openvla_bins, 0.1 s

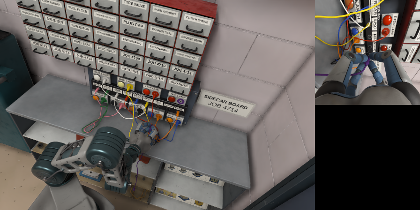R -37 120 999, 38 -46 80, 81 -26 -53, 6, tips 0 -12 156, 20 0 158, 0 13 157, -20 0 157. Base. Camera 1644, 14 -70 -70

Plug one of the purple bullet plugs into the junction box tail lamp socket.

128 128 128 128 128 128 0 128 128 128 128 128 128 128 128 128 128 128 128 128 128 128
